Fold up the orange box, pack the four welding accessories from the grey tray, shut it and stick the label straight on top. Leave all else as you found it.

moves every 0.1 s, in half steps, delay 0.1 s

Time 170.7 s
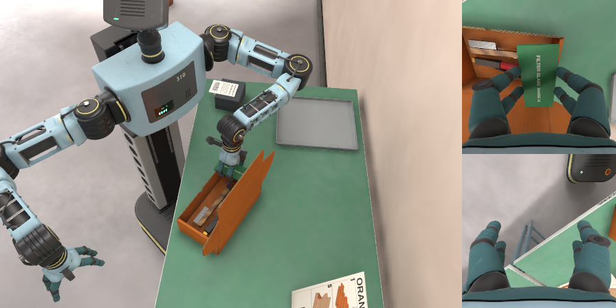C556 R394746320500600500573500568112t519434631i519566631m481566631r481434631e345699378 L497766413500600501549499587050t519532630i519466631m481466631r481533631e551708471

L450552380496514502500e428524399
L470554419496510502500
L486536457
hold
hold
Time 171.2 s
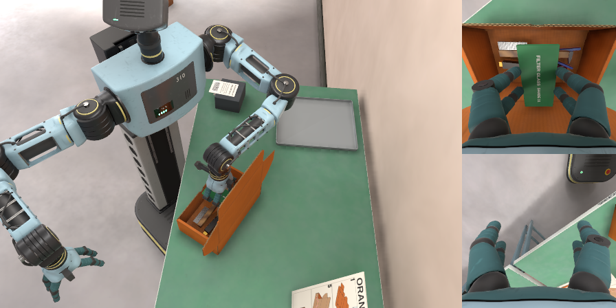C556 R394746320500600500573500568112t519434631i519566631m481566631r481434631e344699378 L489773394500600501556499583050t519532630i519466631m481466631r481533631e539711452

L502502501
hold
L502506501
L503532499
L506564499
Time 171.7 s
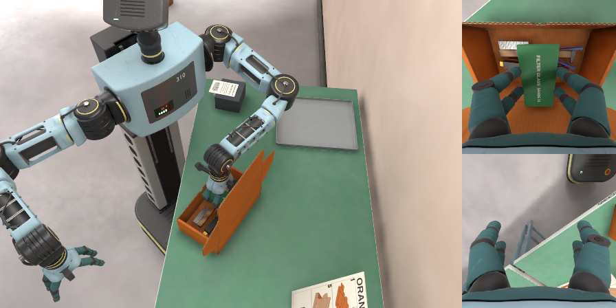C556 R394746320500600500573500568112t519434631i519566631m481566631r481434631e344699378 L489774394499600500556500583050t519532630i519466631m481466631r481533631e539711452

L506588499
L504596501
L501582503
L499562504t500493499i500511498m500512498r500489498
L499536504t500498500i500504500m500504500r500496500
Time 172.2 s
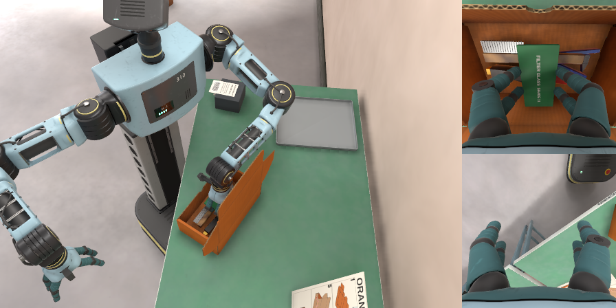C556 R394746320500600500573500568112t519434631i519566631m481566631r481434631e344699378 L490790393499600501556500583050t519532630i519466631m481466631r481533631e537718452

Lt500501500i500499500m500499500r500501500
L501506503t500503500i500497500m500497500r500503500
Lt500504500i500496500m500496500r500504500
hold
Li500499500m500498500
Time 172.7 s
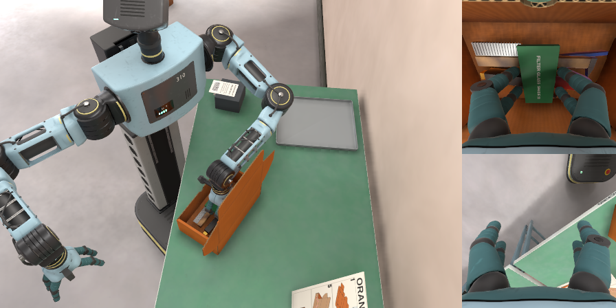C556 R394746320500600500573500568112t519434631i519566631m481566631r481434631e344699378 L490793393499600500556500583057t519536631i519462631m481463631r481536631e536721452

Lt500502500
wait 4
L501498503
hold
hold
Rt500512500i500487500m500488500r500512500 L501462503
L499428504e511464495
Rt500511500i500488500m500489500r500511500 L499396504
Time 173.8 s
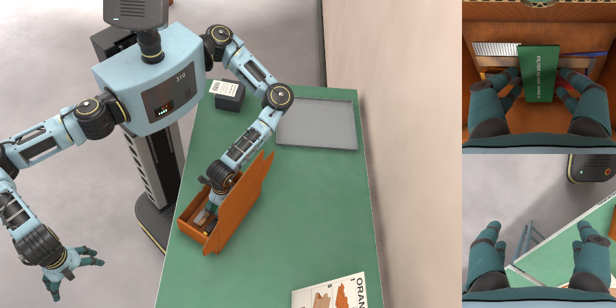C556 R394746320500600500573500568112t519437631i519564631m481564631r481436631e344699378 L490792393499600500556500583060t519538631i519462631m481462631r481538631e536720452

Rt500511499i500489499m500489499r500510499 L495386511t500494500i500506500m500506500r500494500
Rt500511500i500488500m500489500r500511500 L489378541t500488500i500512500m500512500r500488500
Rt500511500i500488500m500489500r500511500 L480372576t500488500i500512500m500512500r500488500
Rt500512500i500488500m500488500r500511500 L475372609t500488500i500512500m500512500r500488500
Rt500512500i500488500m500488500r500511500 L473384619t500498500i500503500m500503500r500497500e539452543
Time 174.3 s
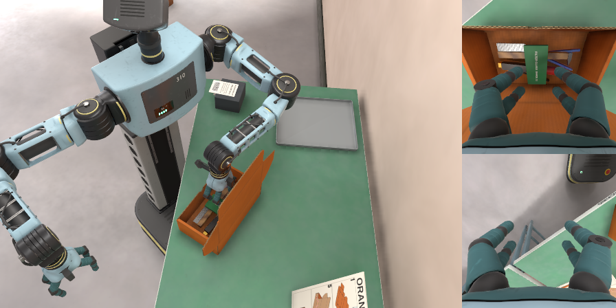C556 R394746320500600500573500568073t519456631i519545631m481546631r481453631e344699378 L489770398499600500556501583042t519529631i519470631m481470631r481529631e541711454

Rt500512500i500488500m500488500r500511500 L480418595t500495499i500509498m500509498r500492498e523460527
Rt500512500i500488500m500488500r500512500 L488454557t500499500i500502500m500502500r500498500e513478516
Rt500512500i500488500m500488500r500512500 Lt500495499i500507498m500507498r500493498e504490505
Rt500505500i500489500m500488500r500512500 Lt500498501i500501501m500501501r500499501
Rt500505500i500495500m500494500r500507500 Lt500498500i500504500m500504500r500497500
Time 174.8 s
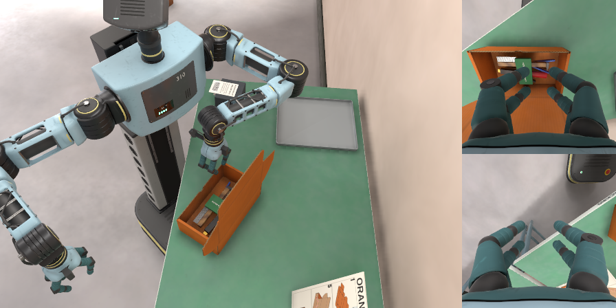C556 R394745320500600500573500568039t519474631i519529631m481530631r481469631e345699378 L485755413499600499556501583027t519522630i519478630m481478630r481521630e546704460

Rt500503500i500495500m500494500r500506500 Lt500502501i500498501m500498501r500502501
Rt500503499i500497499m500497499r500504499 Lt500497499i500505499m500505499r500495499
Rt500507498i500490497m500490497r500510497 Lt500500501i500499500m500499500r500501500
Rt500501500i500499500m500499500r500502500 B498498502
Lt500501501r500502501 B491491508
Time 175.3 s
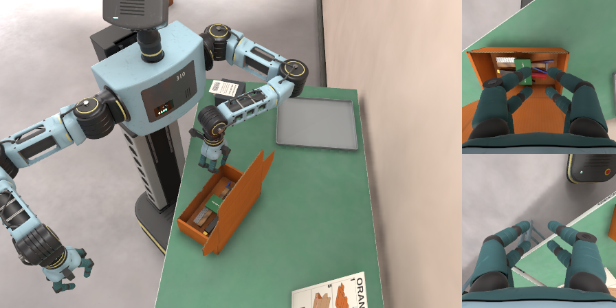C556 R394746320500600500573500568024t519480630i519520630m481520631r481479631e344698378 L485755413499600500556500583022t519520631i519482630m481482630r481518630e546704460

Rm500503501 B480481517
B470471526
B462464532
B457458537
B455455539
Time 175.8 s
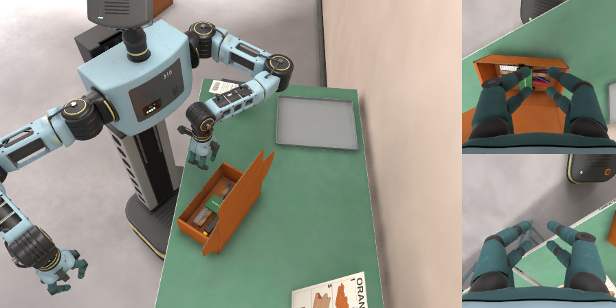C556 R389745319500600500568500573024t519480631i519520631m481521631r481480631e335698373 L474755418499600500550501586024t519521632i519480631m481480631r481520631e531704468

B456455539
B459459536
B464465532
B471472525
B481481517
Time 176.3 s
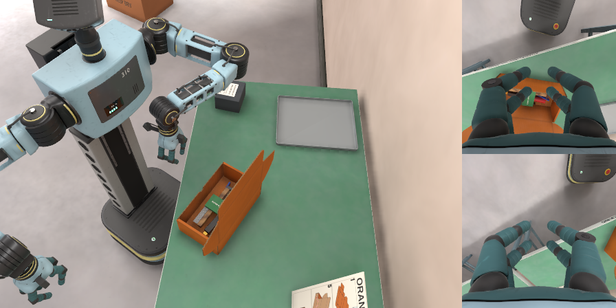C556 R378746314500600500558500581024t519480631i519520631m481521631r481480631e318698361 L448755423499600500538500592025t519521632i519480631m481480631r481520631e499704482

B491491508
hold
hold
hold
hold
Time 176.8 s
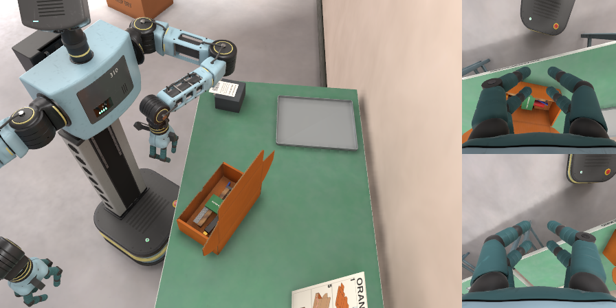C556 R377745313500600500555500583024t519480631i519520631m481521631r481480631e315698357 L444755425499600500535500594025t519521632i519480631m481480631r481520631e492704484

hold
hold
hold
hold
hold
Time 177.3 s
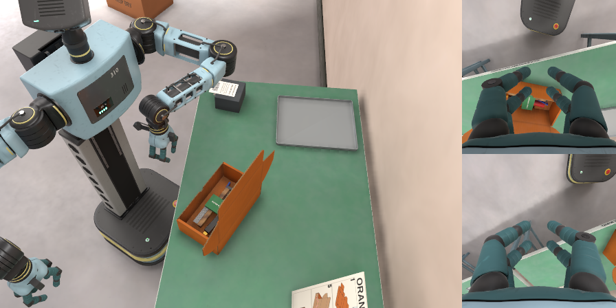C556 R376746313500600500555500583024t519480631i519520631m481521631r481480631e314698358 L443755424499600500535500594025t519521632i519480631m481480631r481520631e492704484

hold
hold
R540476515501476496500 L538480508491518496500
R585456528502452494500 L578464514480536491500
R628452543501434491500 L619460520470552487500
